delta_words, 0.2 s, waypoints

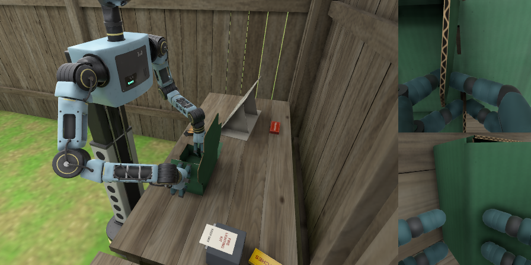R -70 726 704, 20 77 60, 25 -64 73, 32, tips 19 -24 109, 19 24 109, -19 24 109, -19 -24 109. L 18 770 957, 16 98 -7, 36 0 93, 0, tips 18 -9 120, 19 -23 130, -19 -7 125, -19 7 125. Base. Camera 808, 0 56 83, 100 1 0

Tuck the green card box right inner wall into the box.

R right 10 down 5 away 28 open 1t500500500i500501500m500500500r500500500 L down 3 tipaway 0t500487489i500521493m500511494r500488494 B500500500
